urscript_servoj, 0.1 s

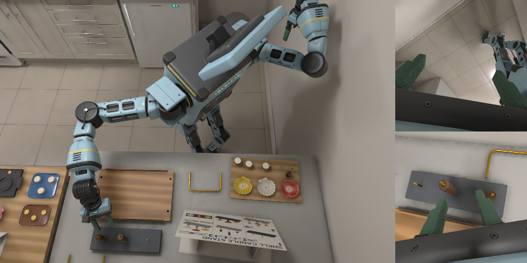R joints 102 130 -93 97 -81 50 -12, 189 -767 185, 52 -23 -82, -40 -92 0, 47. L joints 117 4 49 131 53 110 34, 130 476 374, -1 0 -100, 0 -100 0, 110. Torso joints 483. Base. Camera 591 -582 1378, -34 30 -89, 69 73 -2
servoj([1.7797, 2.2708, -1.6175, 1.6937, -1.4216, 0.8689, -0.2169]) # right
rq_move(145) # right
servoj([2.0400, 0.0707, 0.8621, 2.2803, 0.9240, 1.9178, 0.5938]) # left
rq_move(0) # left
set_torso([0.483])
set_base([0.000, 0.000, 0.0000])

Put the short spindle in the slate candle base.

servoj([1.7176, 2.2963, -1.6026, 1.8973, -1.5475, 0.8071, 0.0254]) # right
servoj([2.0381, 0.0701, 0.8632, 2.2803, 0.9245, 1.9183, 0.5948]) # left
set_base([0.000, 0.000, -0.0001])
